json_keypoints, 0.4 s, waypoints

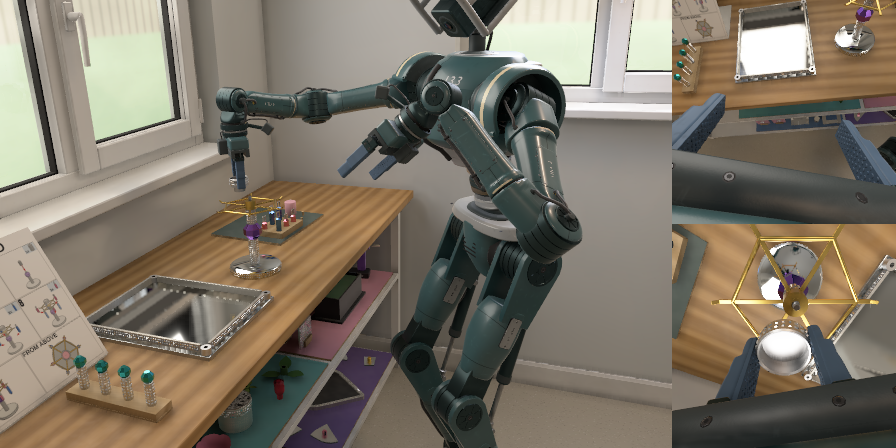R 558 -256 242, 0 0 -100, -1 100 0, 46. L 388 194 356, 59 -43 -68, -76 -60 -27, 110. Base. Camera 792 1293 660, -29 -90 -33, -95 31 -3
{"right": {"points": [557.6, -256.2, 362.4, 557.9, -288.8, 242.3, 557.3, -222.7, 242.6]}, "left": {"points": [317.3, 246.0, 437.6, 338.7, 155.1, 338.1, 436.9, 232.7, 373.3]}, "base": [0.0, 0.0, 0.000]}

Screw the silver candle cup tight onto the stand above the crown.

{"right": {"points": [560.0, -252.3, 359.8, 561.7, -280.0, 239.7, 558.8, -223.9, 239.9]}, "left": {"points": [317.2, 246.0, 437.7, 338.7, 155.1, 338.2, 436.9, 232.7, 373.4]}}
